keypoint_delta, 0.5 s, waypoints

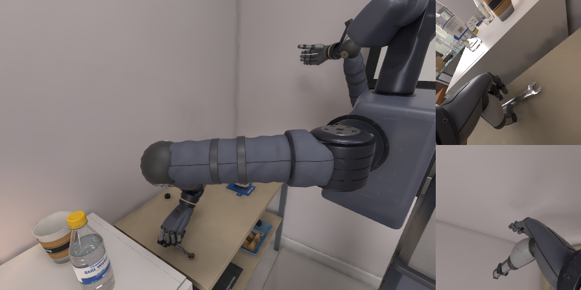R 395 -8 1093, -87 -6 50, 47 26 84, 96, tips 15 -12 123, 21 106 124, 4 106 125, -13 107 122, -28 104 102. L -158 589 537, -3 100 -7, 60 8 80, 14, tips 17 -26 106, 17 -67 108, 6 -43 74, -9 -40 65, -21 -39 59. Base. Camera 603, -1 39 92, 100 1 0

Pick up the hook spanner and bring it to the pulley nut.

R500500500 L500518500503501503497500496t500500500i500500500m500500500r500501499l500500500 B500500500
